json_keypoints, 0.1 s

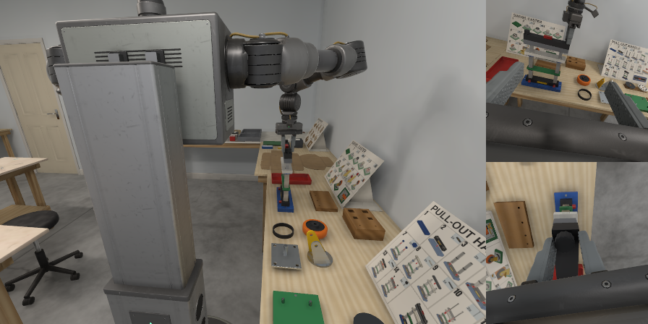R 456 -371 1079, 0 0 -100, -18 98 0, 31. L 469 72 1182, 0 -99 -15, -100 0 0, 110. Base. Camera -523 -279 1353, 94 11 -33, 11 -99 -2
{"right": {"points": [456.2, -371.0, 1199.3, 460.9, -396.5, 1079.3, 451.7, -345.8, 1079.3]}, "left": {"points": [468.2, 190.9, 1200.4, 403.5, 72.2, 1181.7, 533.5, 72.5, 1181.9]}, "base": [0.0, 0.0, 0.000]}

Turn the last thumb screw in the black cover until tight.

{"right": {"points": [456.3, -370.1, 1200.1, 471.6, -391.0, 1080.2, 441.2, -349.5, 1080.1]}, "left": {"points": [468.4, 190.9, 1200.4, 403.7, 72.2, 1181.7, 533.7, 72.5, 1182.0]}, "base": [-0.2, 0.0, 0.000]}
